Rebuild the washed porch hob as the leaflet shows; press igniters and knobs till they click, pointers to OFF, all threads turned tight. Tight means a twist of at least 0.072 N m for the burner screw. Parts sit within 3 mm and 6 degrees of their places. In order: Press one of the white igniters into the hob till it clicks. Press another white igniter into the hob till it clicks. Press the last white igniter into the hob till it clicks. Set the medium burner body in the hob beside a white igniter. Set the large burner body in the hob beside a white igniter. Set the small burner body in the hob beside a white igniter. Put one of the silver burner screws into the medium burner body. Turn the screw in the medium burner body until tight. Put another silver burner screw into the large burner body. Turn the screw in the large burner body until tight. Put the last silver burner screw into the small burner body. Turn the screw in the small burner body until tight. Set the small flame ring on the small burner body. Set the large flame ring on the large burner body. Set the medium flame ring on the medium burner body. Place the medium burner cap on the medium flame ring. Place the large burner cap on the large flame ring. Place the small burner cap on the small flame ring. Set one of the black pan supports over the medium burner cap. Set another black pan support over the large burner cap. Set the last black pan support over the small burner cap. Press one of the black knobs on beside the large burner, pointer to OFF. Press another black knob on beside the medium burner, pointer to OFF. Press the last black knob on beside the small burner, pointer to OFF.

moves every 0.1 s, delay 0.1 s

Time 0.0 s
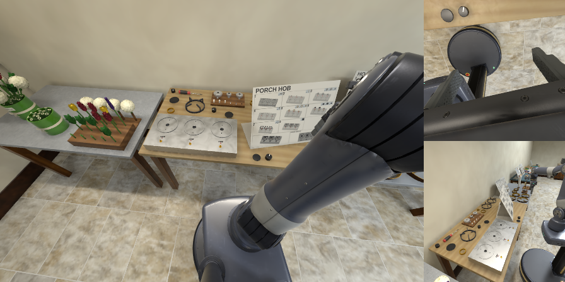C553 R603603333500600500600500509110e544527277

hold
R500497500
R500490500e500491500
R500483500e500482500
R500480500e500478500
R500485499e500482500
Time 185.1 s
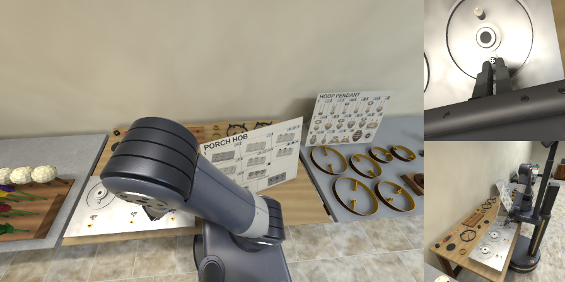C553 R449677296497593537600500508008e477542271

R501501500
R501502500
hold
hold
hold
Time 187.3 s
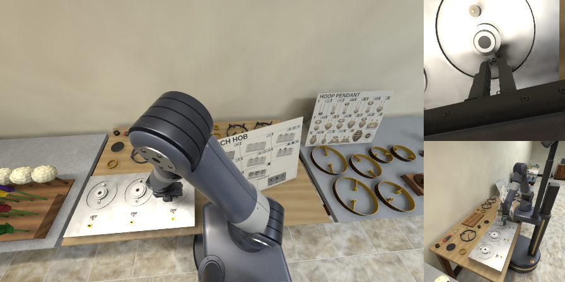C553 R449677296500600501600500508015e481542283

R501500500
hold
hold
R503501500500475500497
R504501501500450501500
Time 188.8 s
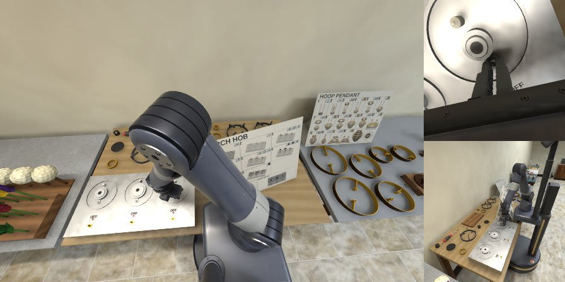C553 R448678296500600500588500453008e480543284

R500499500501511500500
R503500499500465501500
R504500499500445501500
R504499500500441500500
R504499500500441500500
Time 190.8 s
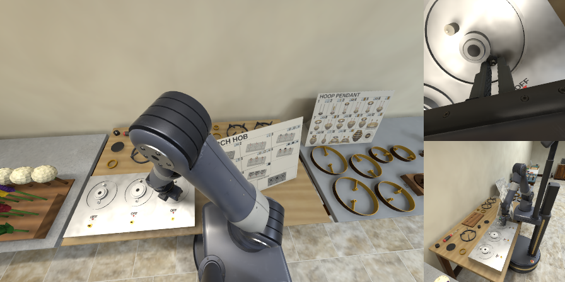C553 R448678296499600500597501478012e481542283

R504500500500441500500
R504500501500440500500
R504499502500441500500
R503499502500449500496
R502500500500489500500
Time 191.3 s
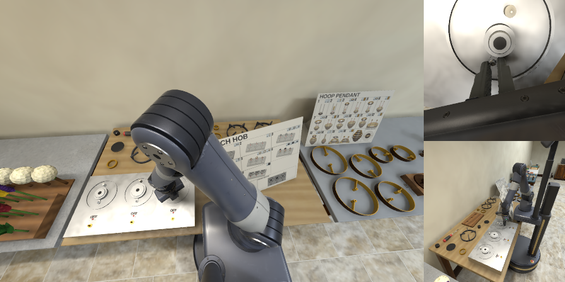C553 R450678296499600500567500574009e481542284

R500500499500534500500
R499500498500555500500
R498500498500561500500
R498500499500560500500
R498500500500559500500
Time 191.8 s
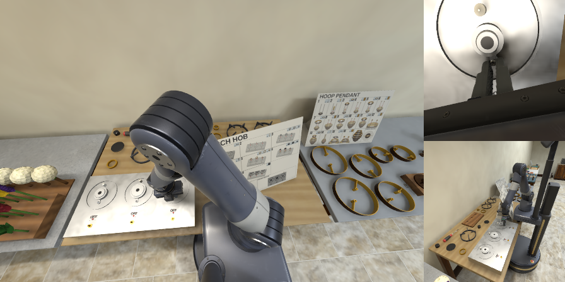C553 R448678296500600501600500495008e481542283

R498500501500559500500
R498500501500551500504
R500500500500510500500
R502500499500465501500
R504499499499445501500
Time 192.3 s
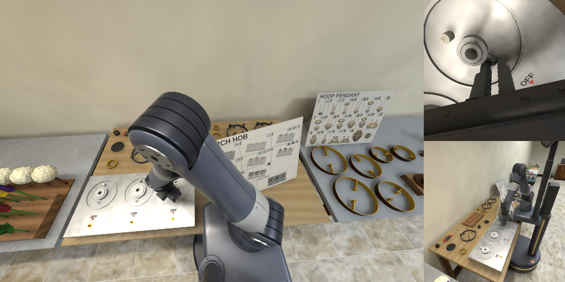C553 R448678296500600500590500457012e480543283

R505499499499441500500
R504499500500441500500
R504499501500440501500
R504500502500440500500
R503500502500449500496
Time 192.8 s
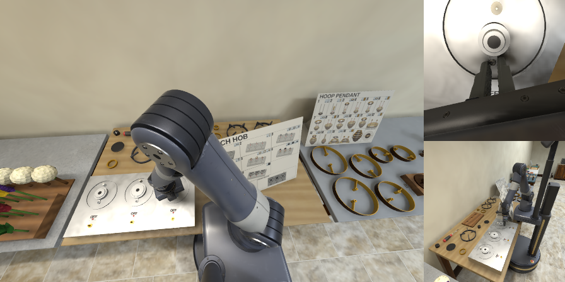C553 R450678296499600500579500562012e481542284

R501500500500490500500
R500499498500534500500
R499499498500555500500
R498499499500559500500
R498499499500560500500
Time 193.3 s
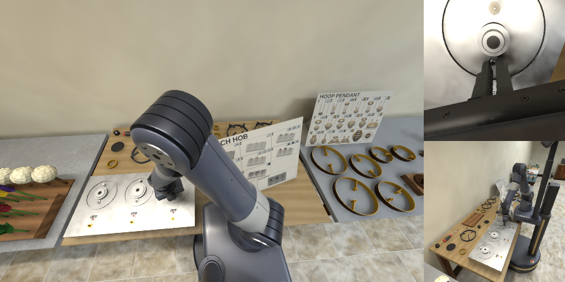C553 R449678296500600500599500517008e481542284

R498499500500560500500
R498499501500560500500
R498499501500552500504
R500499500500510500500
R502499499500465500500
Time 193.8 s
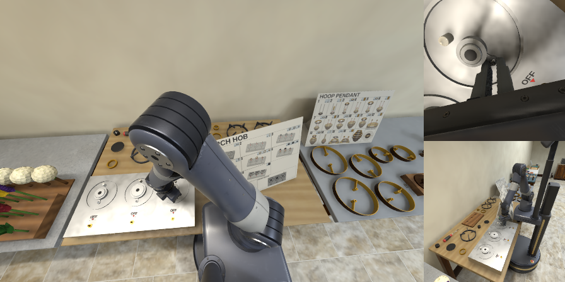C553 R448678296500600500580500441012e480543284

R504500499500445500500
R504500499500445501500
R503499500500465501500
R502499500500487500500
hold
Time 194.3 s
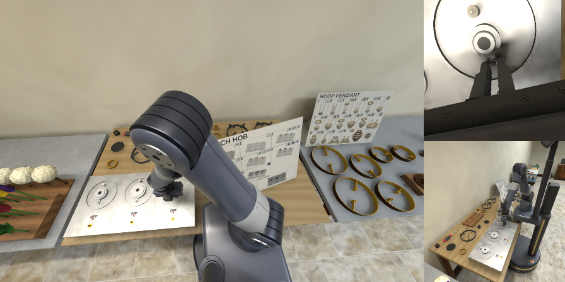C553 R449678296499600500600501508012e481542283

hold
R502500500500475500500
R504500501500450500500
R504499502500442500500
R503499502500450500496
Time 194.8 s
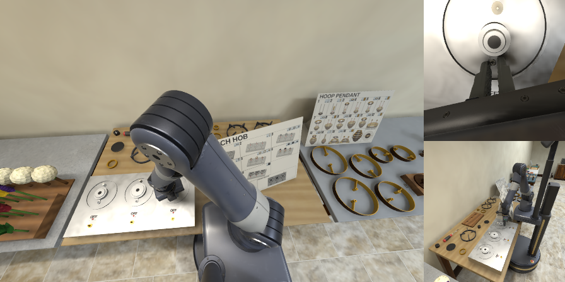C553 R450678296500600500579500562012e481542284

R501500500500490500500
R500500498500534500500
R499500498500555500497
R498500499500559500500
R498500499500559500500
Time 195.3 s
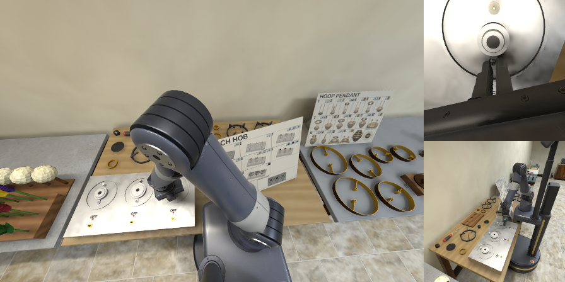C553 R449678296500600500598500518008e481542283

R498500500500560500500
R498500501500560500500
R498500501500551500504
R500500500500511500500
R502500499500466500500
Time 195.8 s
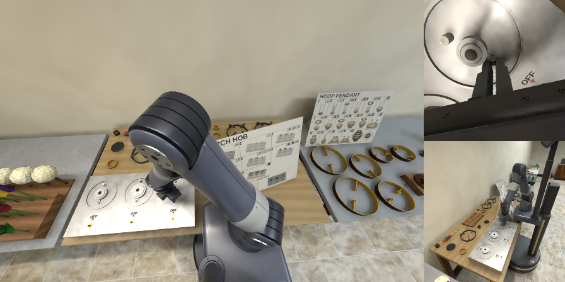C553 R448678296500600500580500440012e480543284

R504499499500444501500
R504499499500442501500
R505499500500441500500
R504499501500441500500
R504499502499441500500
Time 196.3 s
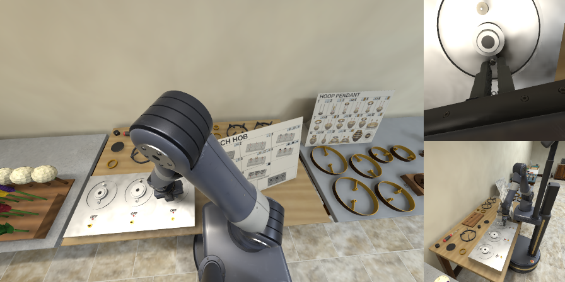C553 R449678296499600500591500542012e481542284

R503500502500449500496
R501500500500490500500
R500500499500533500500
R499500498500555500500
R498500499500560500500
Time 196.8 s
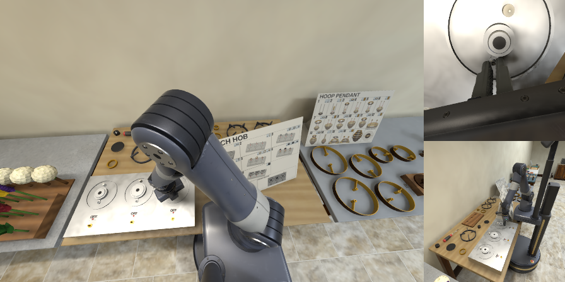C553 R449678296499600500592501538008e481542284

R498500499500560499500
R498500500500559500500
R498500501500560500500
R498500501500552500504
R500500500500511500500
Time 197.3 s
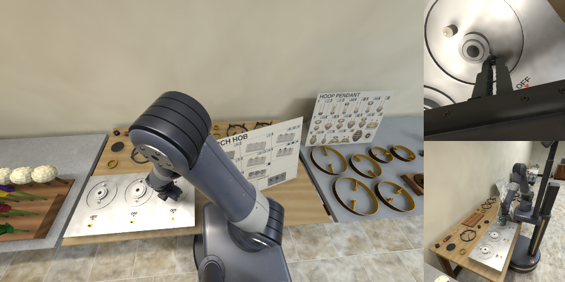C553 R448678296500600500578500437012e480543284

R502499499500465501500
R504499499500444501500
R505499500500441500500
R504500500500441500500
R504500501500441500500
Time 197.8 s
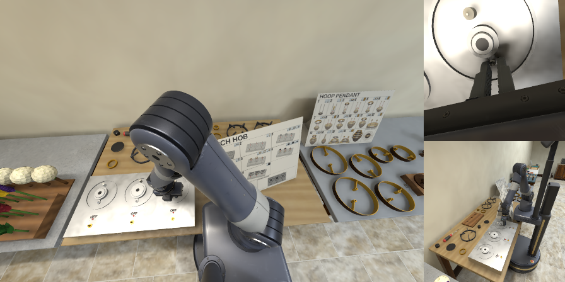C553 R449678296500600500598500521012e481542284

R504500501500440500500
R503499501500449500496
R501499500500491500500
R499499499500535500500
R498499499500555500500
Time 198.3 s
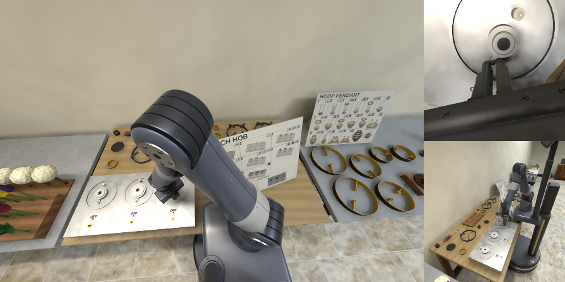C553 R449678296500600500582500558008e481542284

R498499499500559500500
R498499500500558500500
R498499501500560500500
R498499501500559500500
R498499502501552500504
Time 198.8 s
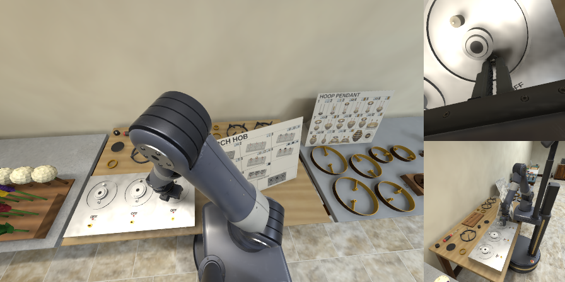C553 R448678296500600500588500452008e480543284

R501499501501510500500
R503499499500466501500
R504500499500445501500
R504500499500440500500
R504499500500440500500
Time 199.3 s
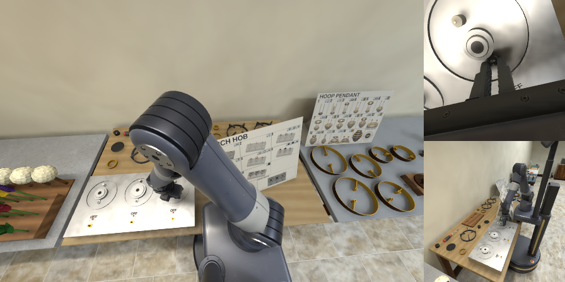C553 R449678296500600500600500499012e481542283

R504499501500440500500
R504500502500441500500
R503500501500448500496
R502500500500489500500
R500499499500534500500
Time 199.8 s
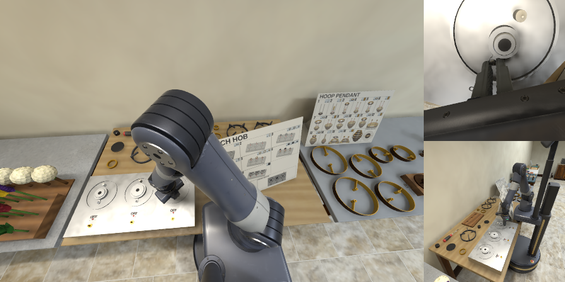C553 R450678296499600500569500572008e481542284

R499499498500556500500
R498499499500560500500
R498499499500560500500
R498499500500560500500
R498499501500559500500
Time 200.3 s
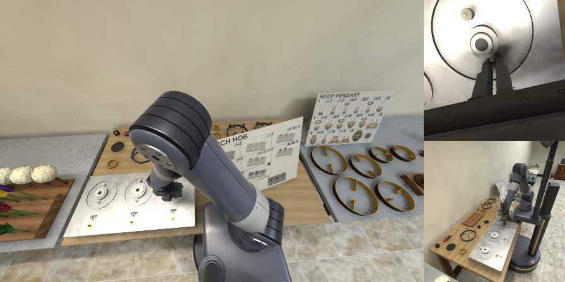C553 R448678296500600500596500472008e480542283

R498499501500551500504
R500499500500511500500
R502499499500465500500
R504499499500445501500
R505500499500440501500
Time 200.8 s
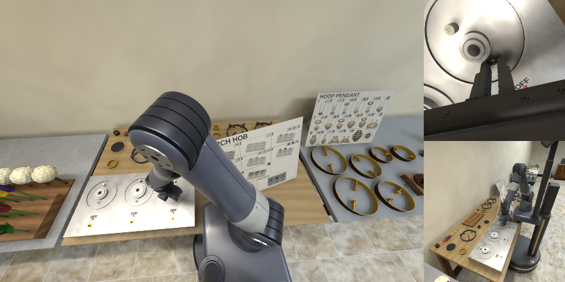C553 R448678296500600500598500478012e481542283

R505500500500441500500
R504500501500442500500
R503499502500441500500
R503499502500449500496
R501499500500489500500
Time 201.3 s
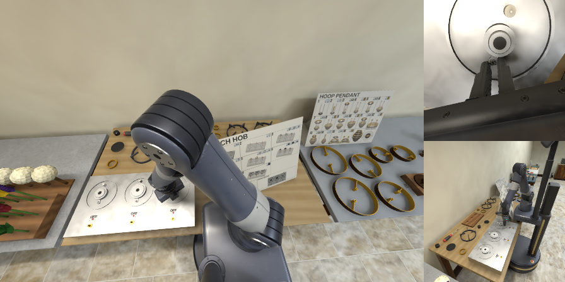C553 R450678296499600500567500574009e481542284

R500500498500534500500
R499500498500555500500
R498500499500559500500
R498500499500559500500
R498500500500558500500
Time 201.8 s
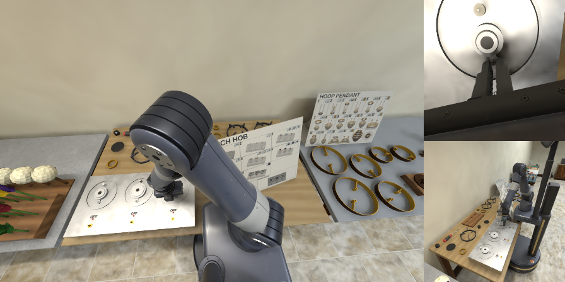C553 R448678296500600501600500495008e481542283

R498500501499559500500
R498500501500551500504
R500500500500510500500
R502500499500466501500
R504499499500445501500
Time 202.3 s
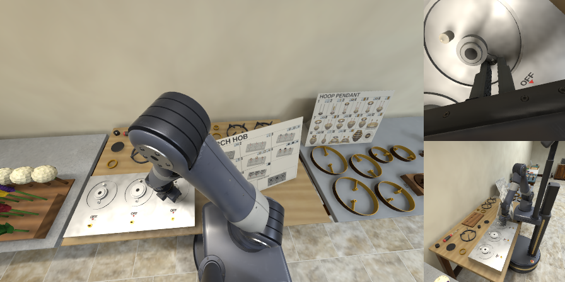C553 R448678296500600500590500456012e480543284

R504499499500444500500
R503499500500465500500
R502499500500487500500
hold
hold
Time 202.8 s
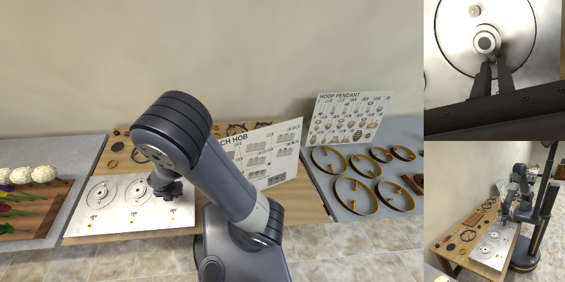C553 R449678296500600500600500508012e481542283

R502500500500476500500
R503500501500451500500
R504500502499442500500
R503499502499449500496
R502499500500489500500
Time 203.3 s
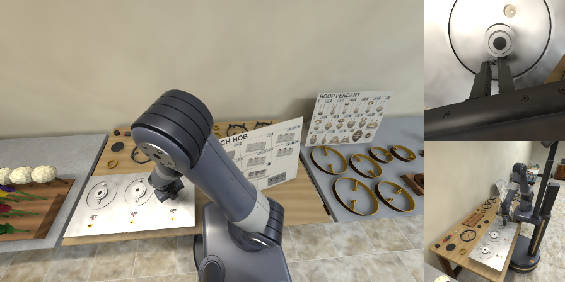C553 R450678296500600500567500574010e481542284

R500500498501534500500
R499500498500555500497
R498500499500559500500
R498500499500559500500
R498500500500560500500
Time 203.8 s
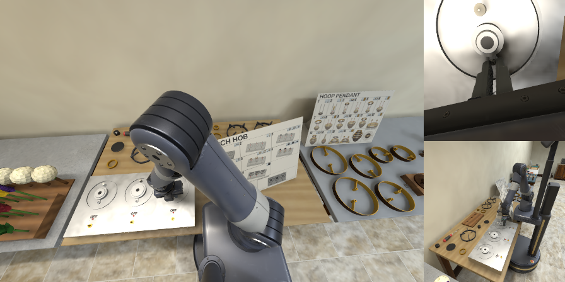C553 R448678296500600500600500494008e481542283

R498500501500559500500
R498499501500552500504
R500499500500510500500
R502499499500465500500
R504500499500445501500
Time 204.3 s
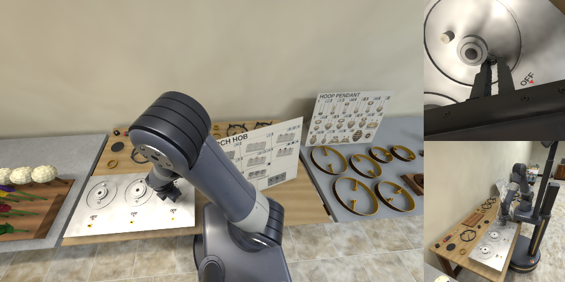C553 R448678296500600500590500457012e480542283

R504500499500442501500
R504499500500442500500
R504499501500441500500
R504500502500440500500
R504500502500449500496
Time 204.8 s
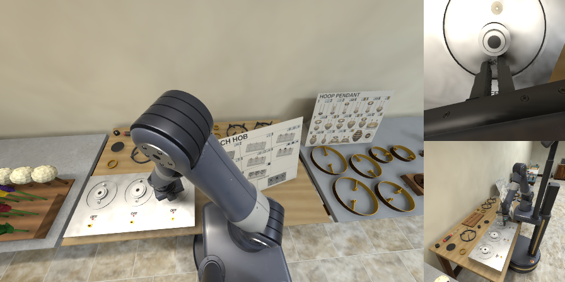C553 R449678296499600500579500561012e481542284

R502499500500490500500
R499499498500535500500
R498499498500555500500
R498499499500558500500
R498499500500559500500
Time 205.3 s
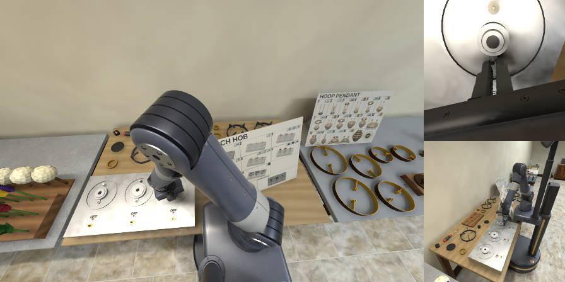C553 R449678296500600500599500517008e481542284

R498499500500559500500
R498499501500559500500
R498499502500550500504
R500499501500511500500
R503499499500466500500
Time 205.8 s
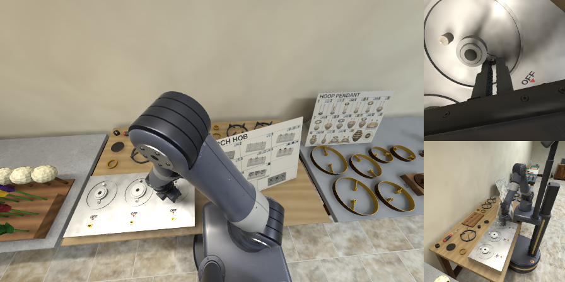C553 R447678296500600500580500441012e480543284

R504499498500445501500
R504500499500441501500
R504500500500441500500
R504500501500440500500
R504499502500441500500
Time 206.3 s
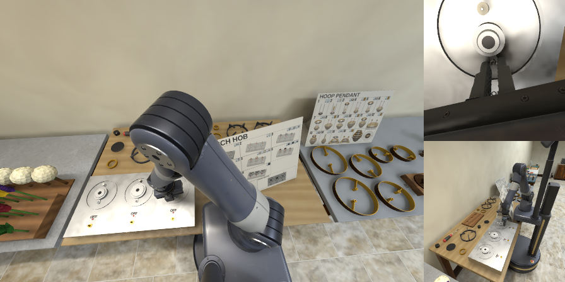C553 R449678296500600500591500542012e481542284

R504499502500448500496
R501499500500491500500
R499500498500534500500
R498500499500555500500
R498500499500559500500
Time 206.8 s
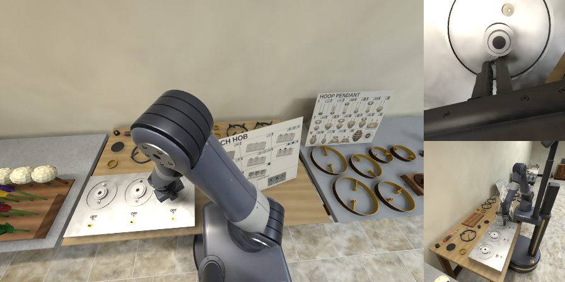C553 R449678296500600500592500538008e481542284

R498500500500559500500
R498500500500559500500
R498500501500559500500
R498500502500551500504
R500500500500510500500
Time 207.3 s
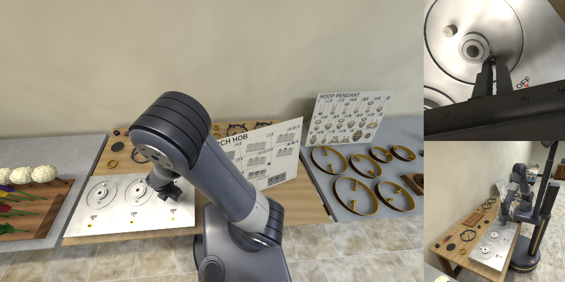C553 R447678296500600500578500437008e480543284

R503500499500466500500
R504499499500444501500
R504499500500441501500
R504499500500441500500
R504499500500441500500
